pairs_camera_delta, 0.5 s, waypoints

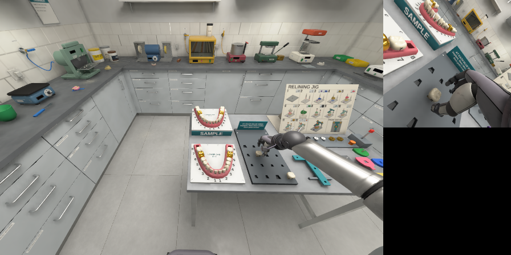R 352 112 645, 0 74 67, 2 -67 74, 33, tips 13 8 104, 12 70 105, 5 37 62, -9 33 55. Base. Camera 566, 0 -74 -67

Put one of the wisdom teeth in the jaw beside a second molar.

position x=-1 y=+15 z=+15 grip=-10 thumb thumb_x=+0 thumb_y=+7 thumb_z=+0 index index_x=+0 index_y=-8 index_z=+0 middle middle_x=+0 middle_y=+0 middle_z=+0 ring ring_x=+0 ring_y=+0 ring_z=+0 | base forward=+0 left=+0 turn_left=+0.0
